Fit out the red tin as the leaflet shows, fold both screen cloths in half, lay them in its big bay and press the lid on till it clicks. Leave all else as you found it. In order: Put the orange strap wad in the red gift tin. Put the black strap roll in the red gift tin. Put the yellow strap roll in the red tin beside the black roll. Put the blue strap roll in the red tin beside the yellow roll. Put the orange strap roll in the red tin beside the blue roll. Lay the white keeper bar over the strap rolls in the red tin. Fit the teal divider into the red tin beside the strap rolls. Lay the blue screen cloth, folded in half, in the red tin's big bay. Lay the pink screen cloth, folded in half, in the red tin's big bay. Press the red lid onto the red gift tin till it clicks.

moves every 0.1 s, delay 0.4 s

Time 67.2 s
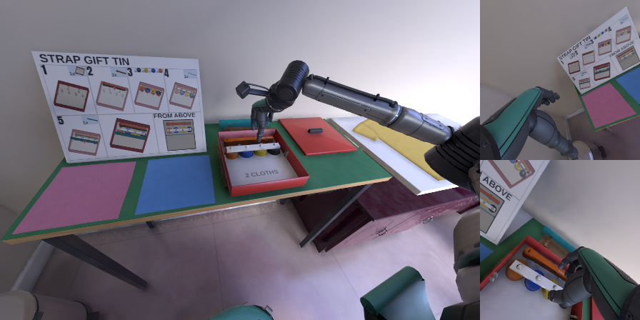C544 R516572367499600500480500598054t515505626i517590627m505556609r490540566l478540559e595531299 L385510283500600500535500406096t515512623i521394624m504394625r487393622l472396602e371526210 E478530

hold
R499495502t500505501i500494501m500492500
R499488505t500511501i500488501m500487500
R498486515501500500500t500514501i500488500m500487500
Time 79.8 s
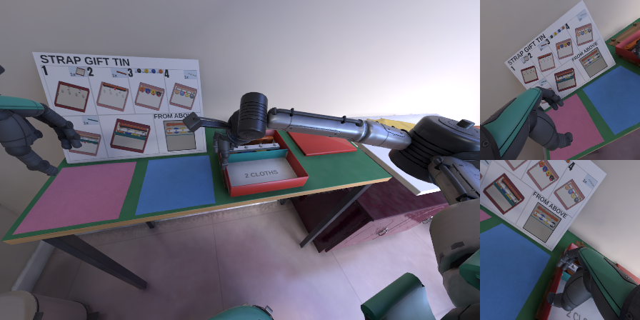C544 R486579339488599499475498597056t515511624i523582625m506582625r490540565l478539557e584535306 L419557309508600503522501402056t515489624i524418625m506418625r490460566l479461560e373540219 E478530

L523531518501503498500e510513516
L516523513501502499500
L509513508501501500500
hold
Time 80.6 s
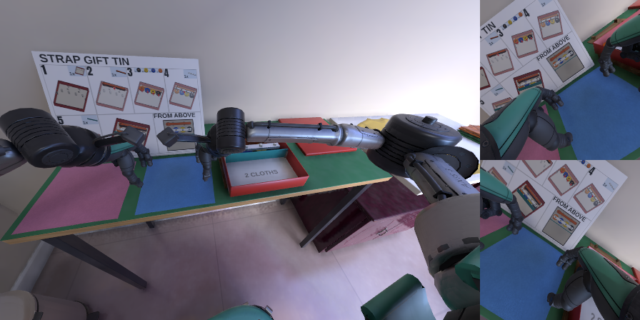C544 R476584333485599497471499596057t515511624i524582625m506583625r490540566l479539560e577537310 L439584325513599503514501401056t515489624i524418625m506418625r490460566l479461560e381553234 E478530

R501510500 L501511500
R501520500 L502521499
R500523500 L502523499
R500518500 L501518500501500499500
R500511499 L501511500
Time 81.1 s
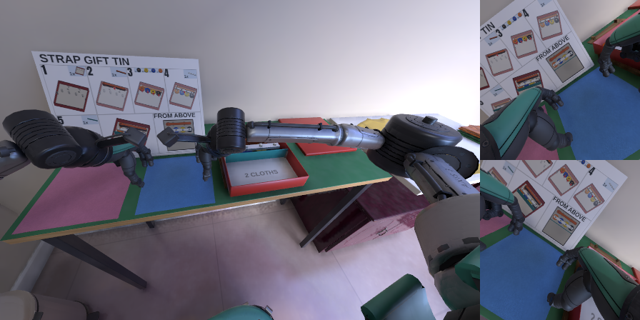C544 R476584334485599497471498596057t515511624i524582625m506583625r490540566l479539560e577538310 L439585325513599503514502401056t515489624i524418625m506418625r490460566l479461560e381554234 E478530

hold
hold
Lm501500500
Rm501499501
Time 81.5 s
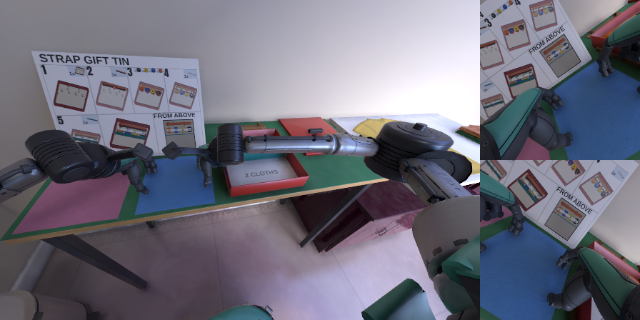C544 R476592334486599497471499596057t515511624i524582625m506583625r490540566l479539560e577541309 L439593325514599504514502401056t515489624i524418625m506418625r490460566l479461560e382557232 E478530

L500501499
R500501500t500503500i500497500m500498501 Lt500497500i500503500m500503500
R500501499500500500500t500505500i500495500m500495500 L500500500t500495500i500505500m500505500
Ri500495500 Li500505500
R500501499t500504500i500495500m500495500 Lt500495500i500505500m500505500
Rt500504500i500495500m500495500 Lt500496500i500505500m500505500
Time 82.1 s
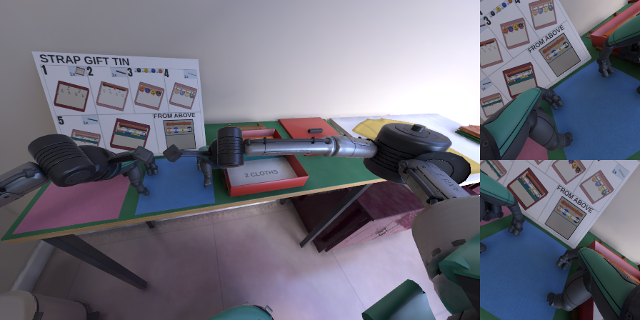C544 R476593334485599498471498596056t515511624i524582625m506582625r490540566l479539560e577541309 L439594325514599504514502401055t515488624i524418625m507417625r490460566l479461560e382557232 E478530

Rt500504500i500495500m500495500 Lt500496500i500505500m500505500
Rt500504500i500495500m500495500 Lt500496500i500505500m500505500
Rt500504500i500495500m500495500 Lt500496500i500505500m500505500
Rt500505500i500495500m500495500 Lt500496500i500505500m500505500
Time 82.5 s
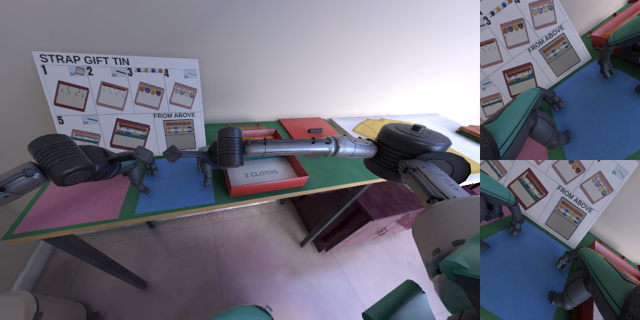C544 R476592334485599498471498596047t515515624i524576625m506579625r490540566l479539560e577541309 L439593325514599504514502401046t515484624i524424625m507423625r490460566l479461560e382557232 E478530

Rt500504500i500495500m500494500 Lt500496500i500505500m500505500
Rt500505500i500495500 Lt500496500i500505500m500505500
Rt500505500i500495500m500494500 Lt500496500i500505500m499506500
Rt500505500i500495500m500494499 Lt500496500i500505500m499506500
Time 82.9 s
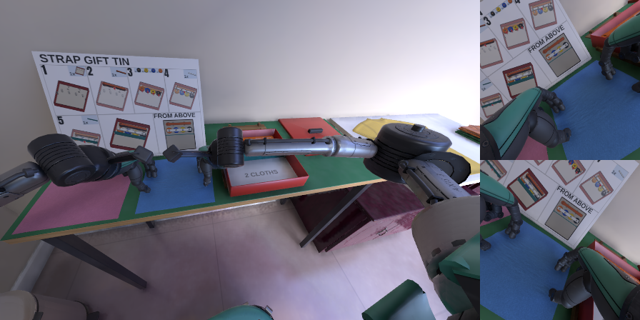C544 R476592334485599498471497596037t515520624i524568625m507576626r490540566l479539560e577541309 L439593325514599504514502401035t515479624i524432625m507427625r490460566l479461560e382557232 E478530

Rt500505500i500495500m499493499 Lt500496500i500505500m500506500
Rt500505500i500495500 Lt500495500i500505500m500506499
Rt500505500i500495500m500495500 Lt500495500i500505500m500506499
Rt500506500i500494500m500495500 Lt500495500i500505500m500506500
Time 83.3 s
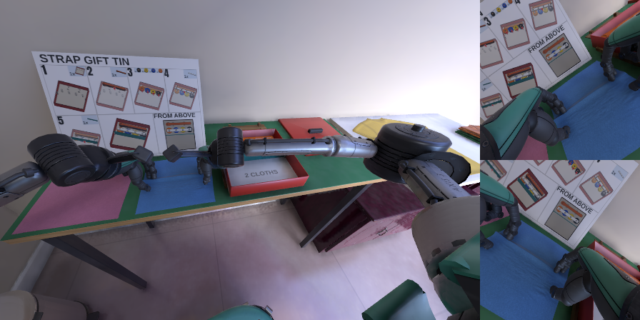C544 R476592334485599498471497596028t515525625i524563625m507573626r490540566l479539560e577541309 L439593325514599504514502401026t515475624i524437625m506431626r490460566l479461560e382557232 E478530

Rt500506500i500494500m500495500 Lt500496500i500506500m500505500
Rt500507500i499494500m500494500 Lt499495500i500506500m500505500
Rt500506500i499494499m500494500 Lt499495500i500506500m500506500
Rt500507499i500494498m500494499 Lt500495500i500506499m500506500
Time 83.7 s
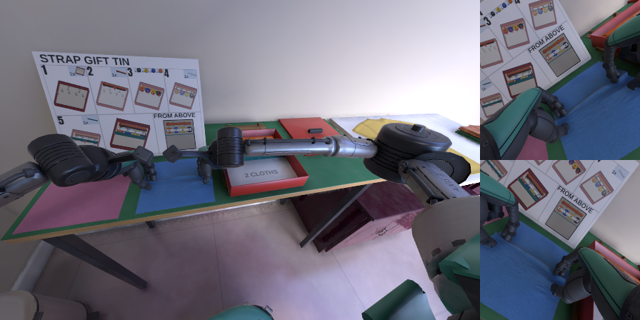C544 R476592334485599498471498596018t515529625i524557626m506567625r490540566l479539560e577541309 L439593325514599504514502401014t516470624i524443626m506437625r490460566l479461560e382557232 E478530

Rt500507499m500493499 Lt500495500m500507500
Rt500506499m500494499 Lt500495500m499507499
Rt500505500m500495500 L501502499t500495500m499508499
Rt500505500m499495500 Lt500494500m499508499
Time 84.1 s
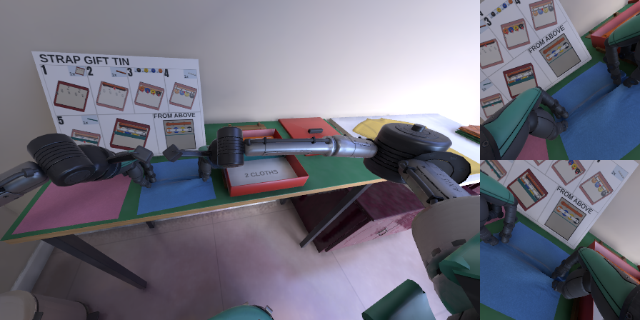C544 R476592334485599498471497596003t515537625i524549625m507562626r490540566l479539560e577541309 L439593325514599504514502401002t515463625i524451625m507442626r490460566l479461560e382557232 E478530

Rt500505500m499494500 Lt500493499m500507499
Rt501506499m500493499 Lm500504498
Rt501505499i499502501m500493499 Lt501492497i498504498m500505497r500500499l500500499
Rt501505499m500497499 Lt501487495i497507497m499508495r500500497l500500498
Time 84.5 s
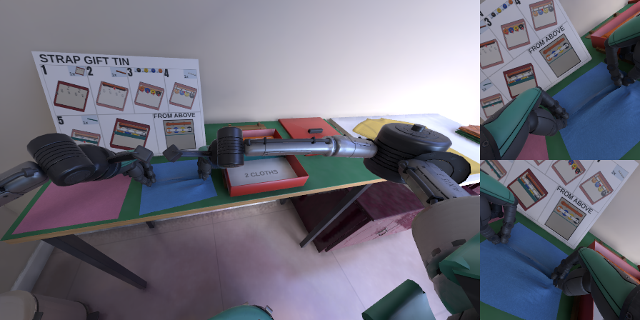C544 R476592334485599498471497596000t515541625i525548625m507558626r490540566l479539560e577541309 L439593325514599504514502401000t515460625i525452625m506447626r490460566l479461560e382557232 E478530

Rt501510497i498498499m499495497r500500499l500500499 Lt501485494i497508497m499509495l501500497
Rt502515495i498494498m499492496r500500497l500500497 Lr500500497
Rt502517494i498493497m499490495l501500497 Lr500500497l501499497
Rm499490496r500500497 Lr500500497
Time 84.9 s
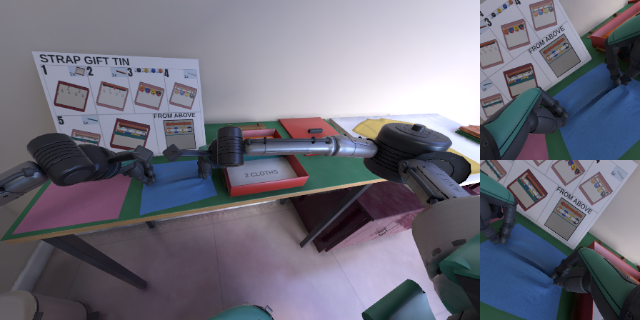C544 R476592334485599499471497596000t514543625i524550626m507556627r490540566l479539560e577541309 L439593325514599504514502401000t515458625i524452625m507448627r490460565l479461559e382557232 E478530

Rr500500497l501501498 Lr500500497l500500498
Rl501501498 Lr500500497l500500498
Rr500500497l500500498 Ll500500498
Rr500500497l500500498 Lr500499498l500499498
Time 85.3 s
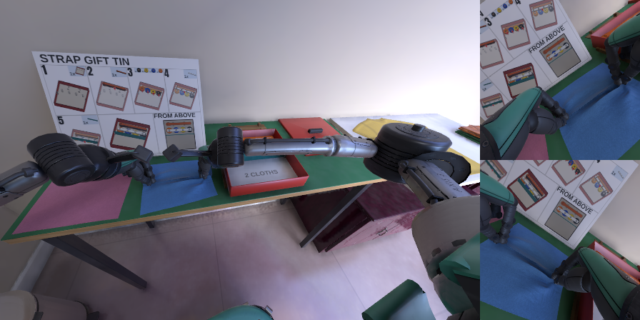C544 R476592334485599498471497596000t514545625i524548625m507557626r490540563l479539557e577541309 L439593325514599504514502401000t515458625i524453625m507448626r490460561l479460555e382557232 E478530

Rt503518493m499489495l500500498 Lt502483494i497507497m498510495
R501501499t503520492i497493497r500501498l500501498 L501501499t502482493i496508497m498511495r500499499l500499499
R501500499m499488494l500501498 L501500499r500499499l500499499
Rr500501498 L500500500m499512494
R500499500r499501499l500501499 L500499500t503482493r499499499l500499499
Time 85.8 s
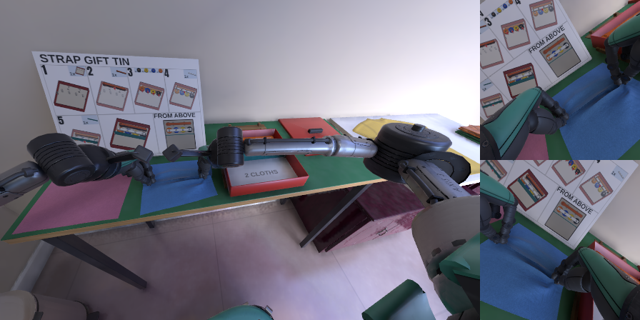C544 R476592334485599498471497596000t514545625i524549625m506557626r490540559l479540554e577541309 L439593325514599504514502401000t515458625i524453625m507448626r490460558l479460553e382557232 E478530

R500494500r499501499 L500495500r499499499
R500488500t503514495i499495498m500490496r499501499 L501488500
R500482500t503510497i500497499m501492497r500502499e501490501 L501481500t503487495i499505498m497506497r500498499
R500479499 L500478500t503489496i499504498
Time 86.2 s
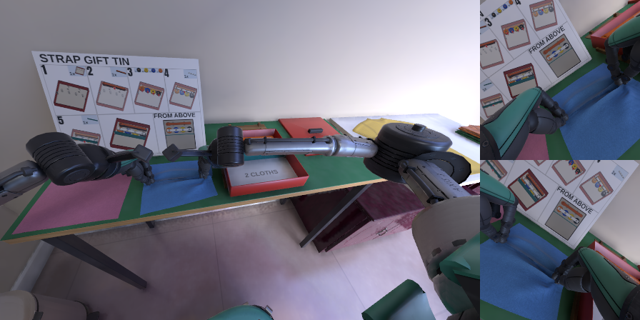C544 R476592334485599498471498596000t513546625i523548625m505557626r491541557l478541551e577541309 L439593325514599504514502401000t513457625i523454624m508450626r490459557l478459551e382557233 E478530

R500481499r500501500 L500482500t503487495i499505498m498507496
R500486500 L500487500t503485495i498505498m499508496
L500493500t502499500i500495501m500500499r500502503l501501503
R500498500 Lr500502506l501502505
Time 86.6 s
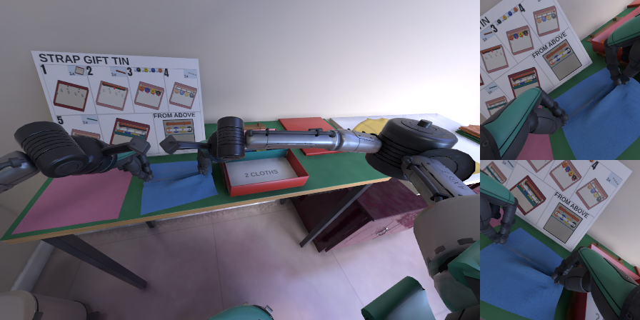C544 R476586334485599498471498596000t514546625i524549625m506557627r490543556l478542551e577539309 L440587325514599504514502401000t513458625i523454624m507450626r490457556l478458551e382555233 E478530

Lr500502507l501502506
Lt502495498i500499500m500502498
Lt502496499i501498500m500502499
Lt502496499r500500501l500500501
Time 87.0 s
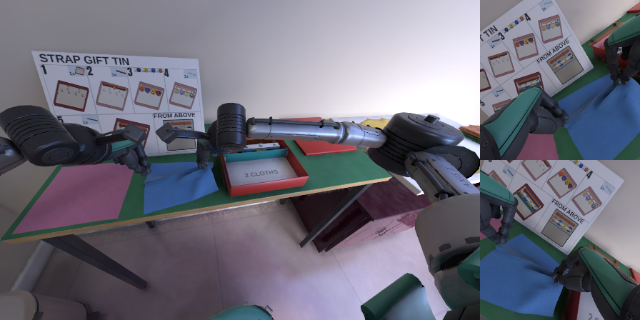C544 R476581333485599498471498596000t514546625i524549625m507557627r490543556l478542551e577537310 L440582325514599504514502401000t513458625i523453625m506449626r490458559l479459553e381553234 E478530

Lt502496499
Lt501497499
Li501497501
Lr500500501
hold
R500502500 L500502500t501500500i502493502m500500499
R500509500 L500509500t501512501i503484503m501488501l500500501
R500515500 L500514500t501525501i503473502m501473502r500501501
R501517500 L500515500t500527500i501473500m500472500l500500501e500502497
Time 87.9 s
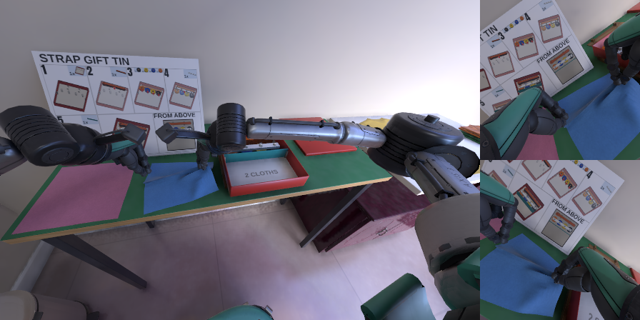C544 R476581333485599498471498596000t514546625i524549625m507557627r490543556l478542551e577537310 L440582325514599504514502401000t513458625i524452625m506449626r490459564l479460558e381553234 E478530

R501517500 L500511500t500521499i499481498r500500501
R500516500 L500505499t501510498i497489497r500500501
R500513499 Lt501504499i498496498
hold
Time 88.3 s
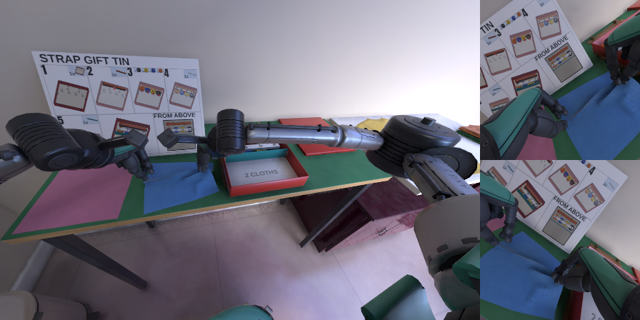C544 R476586333486599497471498596000t514546625i524549625m507557627r490543556l478542551e577539310 L440587325514599504514502401028t514474626i526433629m507430627r490460565l478461559e382555233 E478530

hold
Rt502512496i498496498m499491496
Rt502510497m499492497
Ri499496499 L500502500
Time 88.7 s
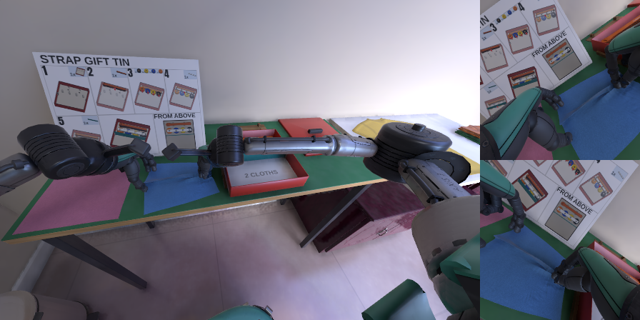C544 R476592334486599498471498596000t514546625i524549625m507557627r490543556l478542551e577541309 L439589325514599504514502401055t515488624i524418625m506418626r490460566l478461559e381555233 E478530

Rt502512496m499491496 L500508500
Rt502514495i498494498 L500512500
Rt502515494m499490495 L501511500
Rt503517493i497493497m499489494 L501507500
Rt503519493m499488494
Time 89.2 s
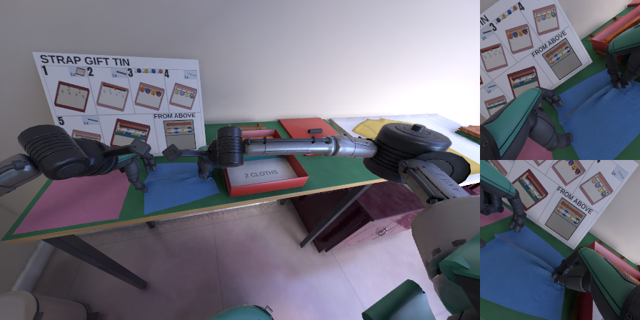C544 R476592334485599498471498596000t514546625i524549625m507557627r490543556l478542551e577541309 L439590325514599504514502401056t515489624i524418625m506418626r490460566l478461559e381555233 E478530

Rt503514495i499495498m500491496 L500502499
Rt503510497i500497499m500492497
Ri499497499
hold
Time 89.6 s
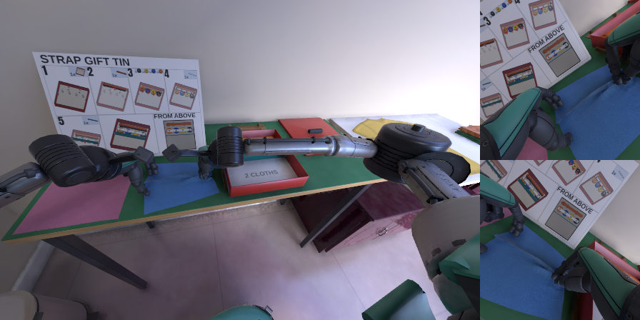C544 R476592334485599498471498596000t513546625i523548625m506557627r490543556l478542551e577541310 L440594325514599504514502401056t515489624i524418625m506418625r490460566l478461559e382557232 E478530

L500501500
hold
Lt500494500i500505500m500505500
hold
Lt500494500i500505500m500505500
L500501499500500500500t500496500i500505500m500505500
Lt500496500m500505500
Lt500496500i500504500m500505500
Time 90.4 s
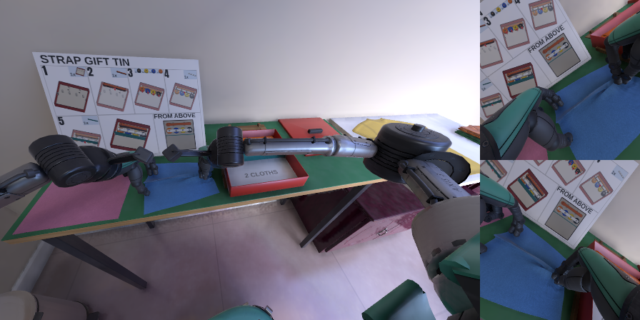C544 R476592334485599498471498596000t514545625i524549625m506557627r490543556l478542551e577541309 L440594325514599504514502401054t515488624i524419625m506418625r490460566l478461559e382557232 E478530

L500501500i500504500m500505500
Lt500496500i500504500m500505500
Lt500496500i500504500m500506500
Lt500496500i500504500m500506500
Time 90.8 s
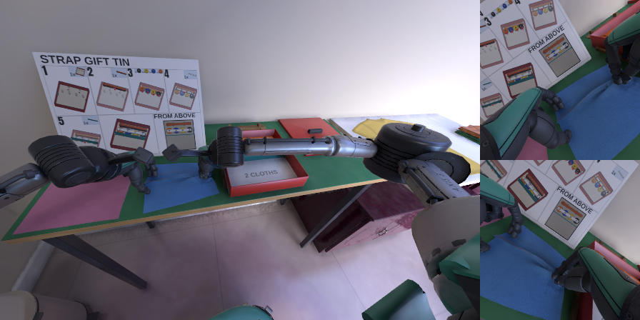C544 R476592334485599498471498596000t514545625i524549625m506557627r490543556l478542551e577541309 L439594325514599505514503401043t515483624i524426625m506423625r490460566l478461559e382557232 E478530

Lt499496500i500504500m500506499
Lt499496500i500504500m500506499
Lt500495500i500504501m500506500
Lt500495500i500504500m500505500
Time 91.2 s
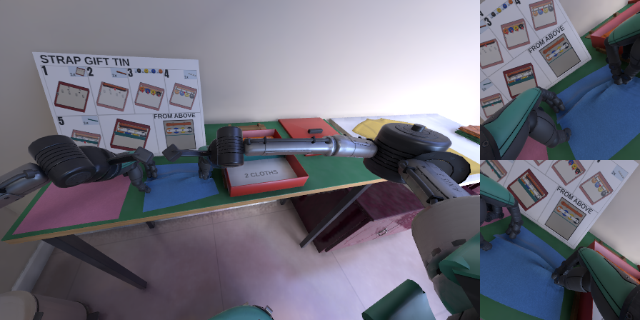C544 R476592334485599498471498596000t514545625i524549625m506557627r490543556l478542551e577541309 L439594325514599505514503401036t516480624i524431625m507427626r490460566l478461559e382557232 E478530

Lt500494500i500505500m500505500
Lt500494500i500506500m500505500
Lt500493500i500505500m500505500
Lt500492499i500506500m500505500
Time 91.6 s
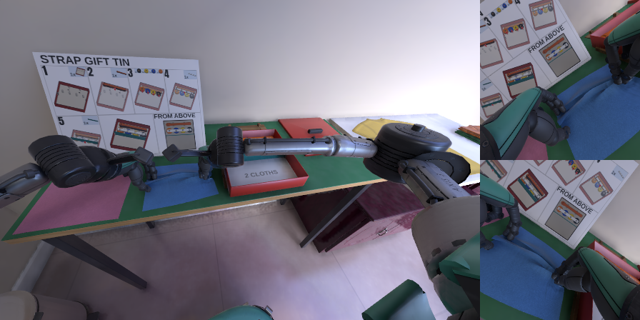C544 R476592334485599498471498596000t514545625i524549625m506557627r490543556l478542551e577541310 L440594325514599504514502401026t515476625i524436625m507434625r490460566l478461559e382557232 E478530

Lt500497499i500506500m500506500
Li500506500m500505500
Li500506499m500506500
Li500506499m499506500
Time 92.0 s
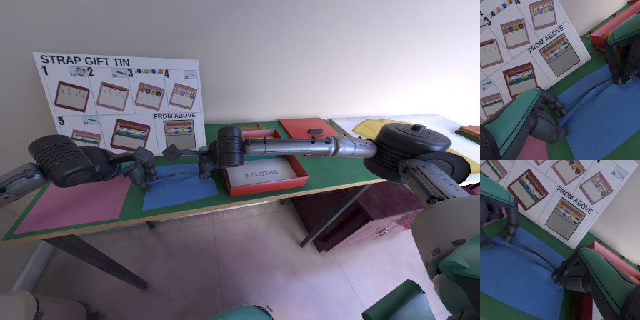C544 R476592334485599498471498596000t514545625i524549625m506557627r490543556l478542551e577541310 L440594325514599504514502401016t515473625i524443626m507440625r490460566l478461559e382557232 E478530

Lm499507499
Lm499507499
Lt500497500i499499500m500502499
Lt500491498i499502499m500504497r500500499
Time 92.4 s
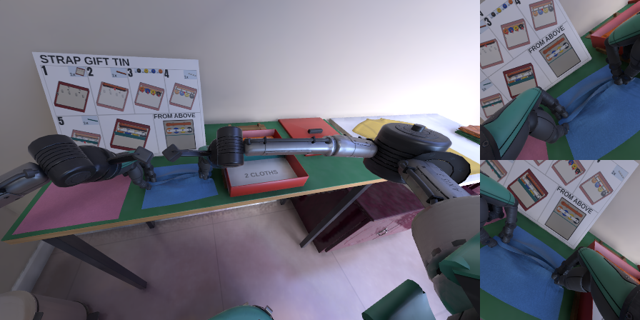C544 R476592334485599498471498596000t514545625i524549625m506557627r490543556l478542551e577541309 L439593325514599505514503401008t515470624i524449626m507444626r490460566l478461559e382557232 E478530

Lt501486496i498504498m499506496r500500497l501500498
Lt501485495i498506498m499507496
Lr500500497l501500497
Lr500500497
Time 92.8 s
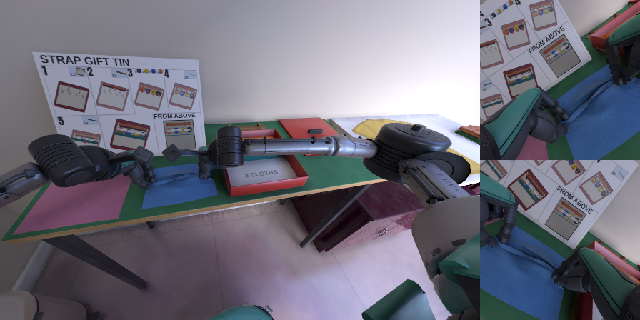C544 R476592334485599498471498596000t514545625i524549625m506557627r490543556l478542551e577541309 L439593325514599505514503401003t515469624i523453625m506449625r490460566l478461559e382557232 E478530

Lm500504499r500500497l500500498
Lt500488497r500500497l500500498
Lr500500497l500499498
L499500500t501485496i498508497m500505498l500499498
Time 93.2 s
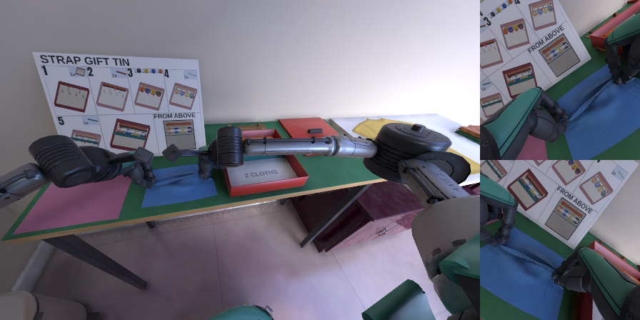C544 R476592334485599498471498596000t514545625i524549625m506557627r490543556l478542551e577541309 L440594325514599504514502401000t516465623i523453625m506453623r490460563l479460556e382557232 E478530

L500498500r500499498l500499498
L500498500t501484494i497508496m499507497l500499498
Lt500488497i497505498m499505498r500499498
R500497500 L500496500t500493498i498504499m499503499r499499499l500499499
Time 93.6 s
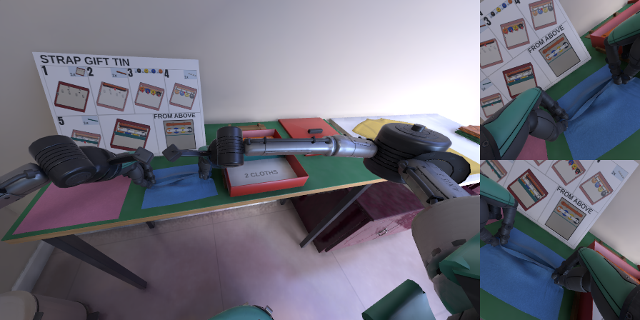C544 R476592334485599498471498596000t514545625i524549625m506557627r490543556l478542551e577541309 L440594325514599504514502401000t516464624i524453625m506453624r490460559l479460553e382557232 E478530

R500492500 L500491500r499499499
R500485500 L500484500t500492498r499498500
R500480500 L500479500
R500479500e500489501 L500479500r500499500
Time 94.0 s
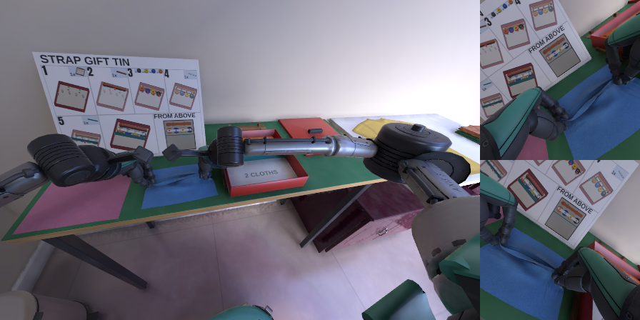C544 R476592334485599498471498596000t514545625i524549625m506557627r490543556l478542551e577541309 L440593325514599504514502401000t516464624i524453625m507453625r490459557l478459552e382557232 E478530

R500484500e500490501 L501484500
R500490500 L500490500499500500500
hold
L500499500
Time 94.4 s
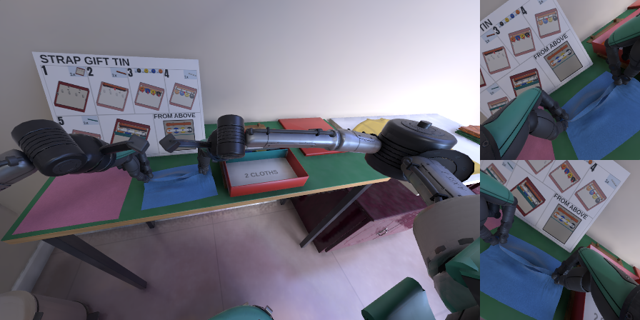C544 R476584334485599498471498596000t514545625i524549625m506557627r490543556l478542551e577538310 L439585325514599504514502401000t516465624i524453624m506454625r490457557l478458551e381554234 E478530

R500500499
hold
hold
R500489500 L500489500
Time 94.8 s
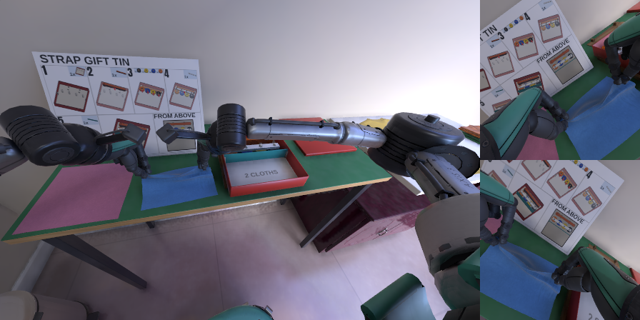C544 R476582334485599498471498596000t514545625i524549625m506557627r490543556l478542551e577537310 L440583325514599503514501401000t516465624i524453624m506454625r490457557l478458551e381553234 E478530

R500477500 L500477500
R499467499 L500467500e499485507
R499462499 L500462499
R500458500 L500458500
R500459500e497482501 L501460500
R500467500 L501467500
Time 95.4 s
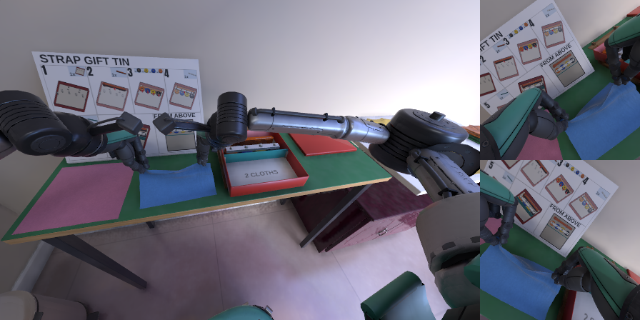C544 R476573333485599498471498596000t514545625i524549625m506557627r490543556l478542551e577534310 L439574325514599503514502401000t516465624i524453624m506454625r490457557l478458551e381550236 E478530

R500476500 L500476500
R499487500 L500487500
R500495500
hold
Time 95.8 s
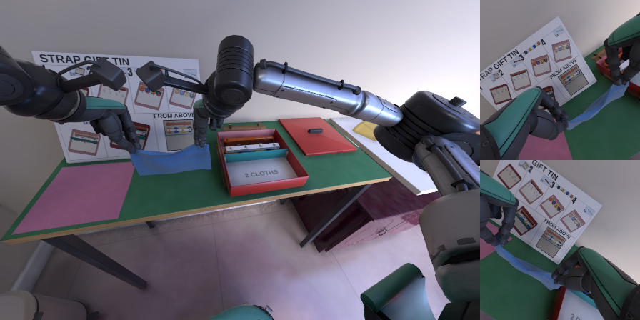C544 R476558333485599498471498596000t514545625i524549625m506557627r490543556l478542551e576528310 L440559325514599504514502401000t516465624i524453624m506454625r490457557l478458551e382545240 E478530

hold
L500499499
hold
hold
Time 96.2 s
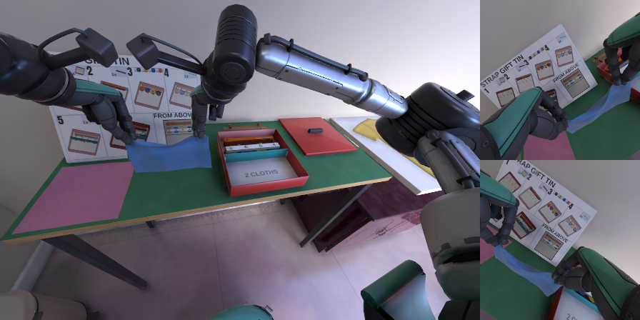C544 R476553333485599497471498596000t514545625i524549625m506557627r490543556l478542551e575525311 L440554325514599503514501401000t516465624i524453624m506454625r490457557l478458551e383542241 E478530

L500500500
hold
hold
hold
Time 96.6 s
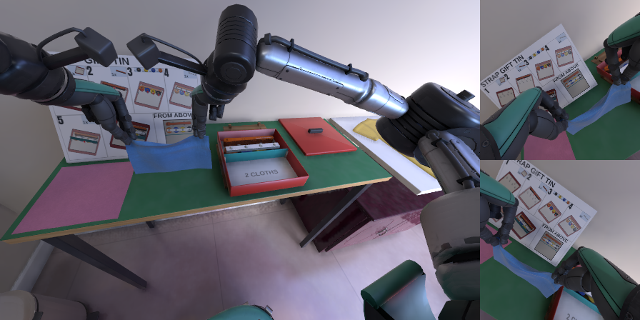C544 R476553333485599497471498596000t514545625i524549625m506557627r490543556l478542551e575525311 L440554325514599503514501401000t516465624i524453624m506454625r490457557l478458551e382542241 E478530

hold
hold
hold
R510499500 L510499500
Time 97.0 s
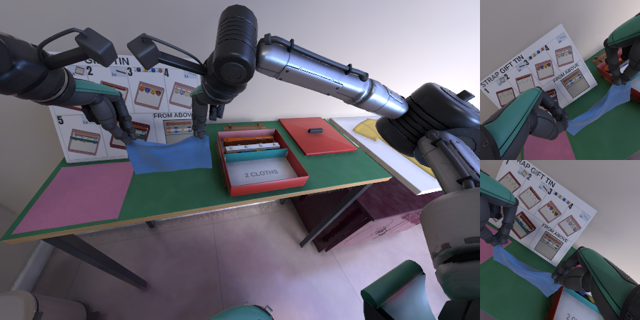C544 R476553333485599497471498596000t514545625i524549625m506557627r490543556l478542551e575525311 L439554325514599503514501401000t516465624i524453624m506454625r490457557l478458551e382542241 E478530

R521499501 L522499501
R535499502499499500500 L536499502e514496521
R545499502 L545499502e519494526
R551499502 L551498502
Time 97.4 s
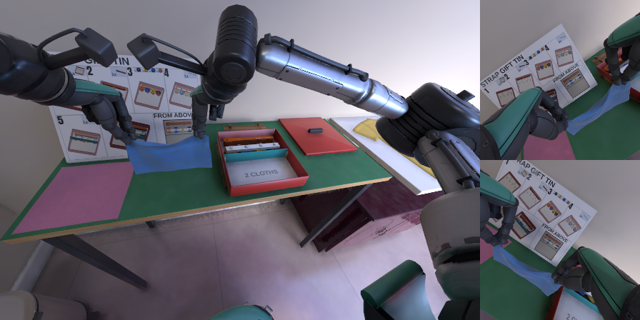C544 R476553333485599497471498596000t514545625i524549625m506557627r490543556l478542551e575525311 L440554325514599503514501401000t516465624i524453624m506454625r490457557l478458551e383542241 E478530

R552500502 L552499502499501500500
R551499503 L552499503
R551499503499499500500 L552499503
R552499503 L552499502e535491526
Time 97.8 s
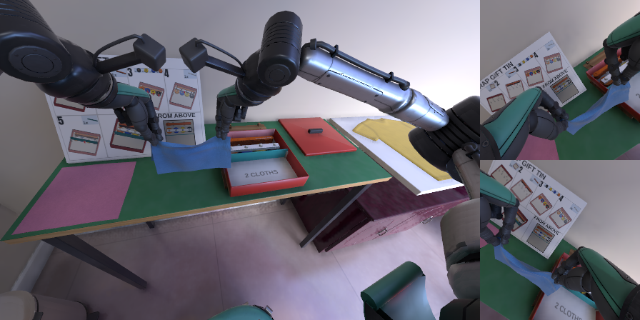C544 R492553334485599497470499595000t514545625i524549625m506557627r490543556l478542551e588527304 L456554325514599503514501401000t516465624i524453624m506454625r490457557l478458551e388541250 E478530

R552499503 L552499502
R552499502 L552499502
R550501502499499499500 L550501501500501500500
R541510499e515504461 L542510498
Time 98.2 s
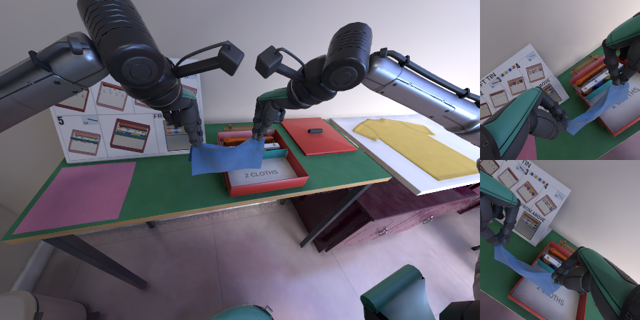C544 R515553335485599496469499595000t514545625i524549625m506557627r490543556l478542551e606529287 L479554326514599502513500401000t516465624i524453624m506454625r490457557l478458551e402539263 E478530

R530521494 L530521494
R516529490 L517529490
R506533490 L507532490500500499500e498514498
R500532498498500499500 L500533498498500499500e495513497
